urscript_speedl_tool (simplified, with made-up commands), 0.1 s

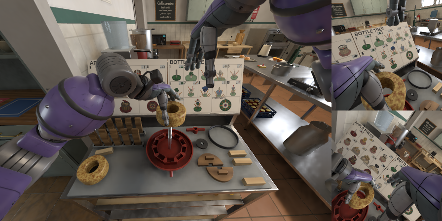R 81 96 276, 0 100 0, -21 0 98, 96, tips 15 -12 123, 21 106 124, 4 106 125, -13 107 122. L 27 242 311, 46 88 -7, -26 7 -96, 96, tips 2 9 122, 23 -118 118, 2 -107 123, -17 -104 120. Base. Head -12 38. Camera 517, 0 61 79, 100 0 0

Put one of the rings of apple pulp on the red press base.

right: speedl(in_tool([0.000, 0.000, 0.000, 0.00, 0.00, 0.00]), a=5)
right: rq_move(0)
right: set_thumb([0.000, 0.000, 0.000])
right: set_index([0.000, 0.000, 0.000])
right: set_middle([0.000, 0.000, 0.000])
right: set_ring([0.000, 0.000, 0.000])
left: speedl(in_tool([-0.035, 0.020, 0.073, 0.01, 0.04, 0.00]), a=5)
left: rq_move(12)
left: set_thumb([0.000, 0.000, 0.000])
left: set_index([0.000, 0.000, 0.000])
left: set_middle([0.000, 0.000, 0.000])
left: set_ring([0.000, 0.000, 0.000])
set_base([0.000, 0.000, 0.00])
set_head([0.00, 0.00])
